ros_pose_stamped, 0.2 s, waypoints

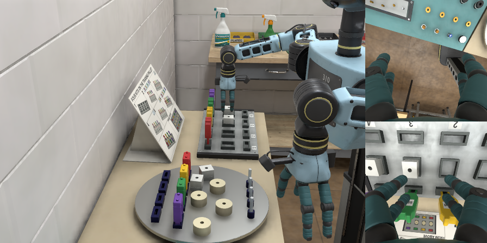R 227 -595 127, -2 -6 -100, 23 97 -7, 59, tips 19 -38 131, 19 37 131, -19 37 131, -19 -37 131. L 357 442 338, 0 0 -100, 0 -100 0, 112, tips 19 66 131, 19 -66 131, -19 -66 131, -19 66 131. Base. Camera 688 1088 843, -14 -90 -42, -99 16 -2
right_pose: {position: {x: 0.2265, y: -0.5951, z: 0.1267}, orientation: {x: -0.115, y: -0.993, z: 0.033, w: 0.007}}
right_gripper: {position: 0.0587}
right_thumb: {thumb_x: 0.0187, thumb_y: -0.0376, thumb_z: 0.1313}
right_index: {index_x: 0.0186, index_y: 0.0373, index_z: 0.1311}
right_middle: {middle_x: -0.0186, middle_y: 0.0371, middle_z: 0.1310}
right_ring: {ring_x: -0.0186, ring_y: -0.0370, ring_z: 0.1307}
left_pose: {position: {x: 0.3575, y: 0.4416, z: 0.3384}, orientation: {x: -1.000, y: 0.000, z: 0.001, w: 0.000}}
left_gripper: {position: 0.1117}
left_thumb: {thumb_x: 0.0186, thumb_y: 0.0661, thumb_z: 0.1310}
left_index: {index_x: 0.0186, index_y: -0.0661, index_z: 0.1310}
left_middle: {middle_x: -0.0186, middle_y: -0.0661, middle_z: 0.1310}
left_ring: {ring_x: -0.0186, ring_y: 0.0661, ring_z: 0.1310}
base: {forward: 0.0000, left: 0.0000, turn_left: 0.000}

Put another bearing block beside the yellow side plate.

right_pose: {position: {x: 0.2602, y: -0.5243, z: 0.1458}, orientation: {x: -0.087, y: -0.996, z: 0.005, w: 0.005}}
right_thumb: {thumb_x: 0.0187, thumb_y: -0.0383, thumb_z: 0.1308}
right_index: {index_x: 0.0186, index_y: 0.0372, index_z: 0.1312}
right_middle: {middle_x: -0.0186, middle_y: 0.0377, middle_z: 0.1310}
right_ring: {ring_x: -0.0186, ring_y: -0.0374, ring_z: 0.1307}
left_pose: {position: {x: 0.3579, y: 0.4420, z: 0.3382}, orientation: {x: -1.000, y: 0.000, z: 0.000, w: 0.000}}
